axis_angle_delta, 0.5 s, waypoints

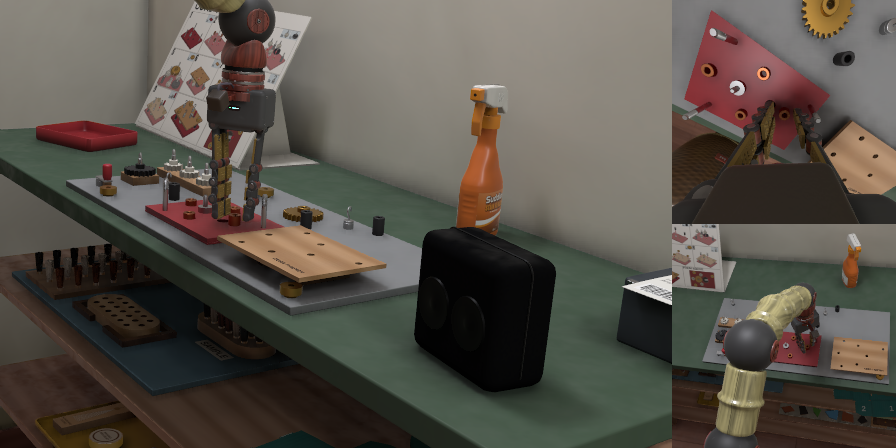R 607 13 55, -3 -2 -100, 71 -70 -1, 31. Base. Camera 68 -1362 435, 44 86 -26, 89 -44 7

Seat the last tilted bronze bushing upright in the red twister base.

position: 0.2 0.0 -0.2; rotation: 0.76 -0.65 0.00 1.1; gripper: 0.8
base: -0.1 0.1 0.0
